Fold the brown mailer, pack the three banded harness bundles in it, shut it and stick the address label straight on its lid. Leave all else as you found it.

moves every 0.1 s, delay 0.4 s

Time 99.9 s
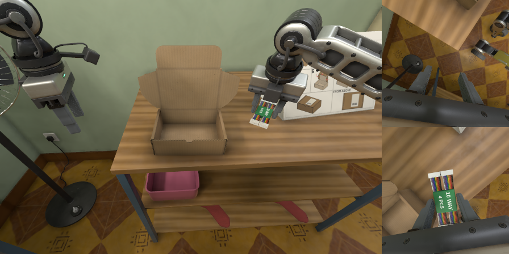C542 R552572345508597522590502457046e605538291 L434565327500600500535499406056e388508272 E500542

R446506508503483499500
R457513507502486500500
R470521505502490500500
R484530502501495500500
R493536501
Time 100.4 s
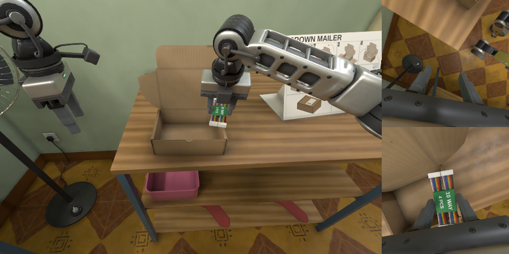C542 R521574349503596527599500488046e585538302 L434565327500600500535499406056e388508272 E500542

R498537501
R500534500
R500528499
R500522500
R500513500
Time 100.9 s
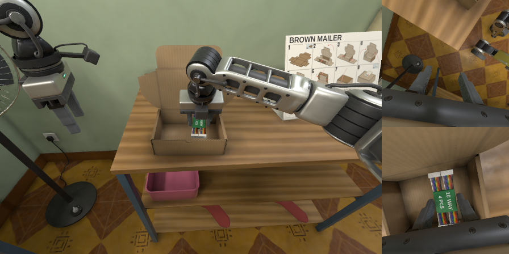C542 R509589351500596529600500500046e574544305 L434565327501600500534499406056e388508272 E500542

R500506500500500500514
hold
hold
hold
hold
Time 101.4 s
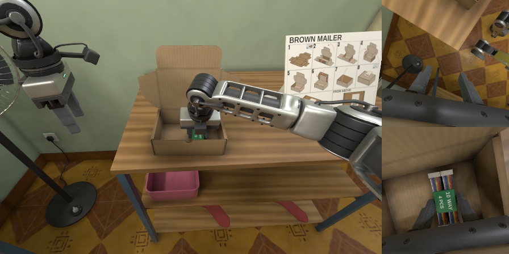C542 R509601351500596529600500500046e574550303 L434565327501600500535499406056e388508272 E500542

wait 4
R501499500
hold
R500500500
hold
R500497500
R500479499
R500460500
R501453500
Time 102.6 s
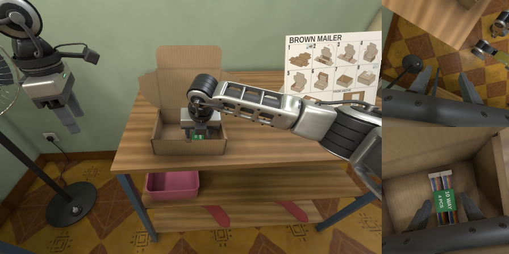C542 R510601351500596529600500500060e574551303 L434565327501600500535499406056e388508272 E500542

R504454499501500500500
R516455499503503500500
R529458497504507499500
R542461496506510499500
R550463495508512499503
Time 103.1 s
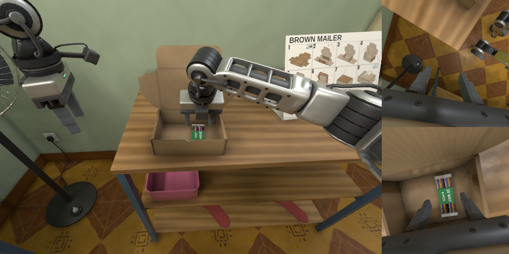C542 R510584351499596529600500500060e575544305 L434565327501600500535499406056e388508272 E500542

R552464497509512498500e538476483 L500500500e500500500
R551464501509512498500e533471482
R547463508509512498500
R543462514509511497507
R539462523510510496500
